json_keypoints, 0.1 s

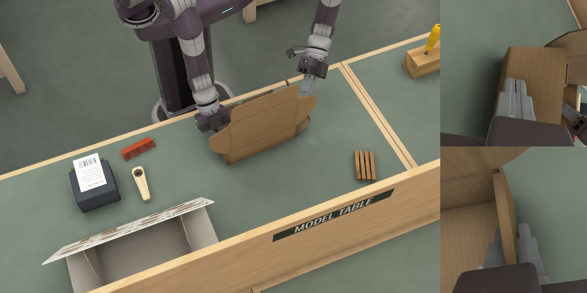R 478 -129 29, 58 -3 -82, -5 -100 0, 13. L 483 168 92, 58 -59 -56, -3 -71 71, 0. Base. Camera 1253 -465 1380, -49 21 -85, 46 89 -4
{"right": {"points": [408.7, -125.5, 127.3, 478.6, -112.7, 29.2, 476.8, -145.9, 29.2]}, "left": {"points": [413.2, 238.8, 159.5, 482.4, 161.0, 98.9, 483.0, 175.2, 84.8]}, "base": [0.0, 0.0, 0.000]}

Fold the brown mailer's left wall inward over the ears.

{"right": {"points": [405.7, -125.9, 119.7, 477.6, -119.5, 23.4, 476.4, -139.6, 23.3]}, "left": {"points": [418.5, 243.4, 160.3, 487.5, 162.8, 102.8, 488.2, 180.2, 84.8]}, "base": [0.1, -0.1, -0.001]}
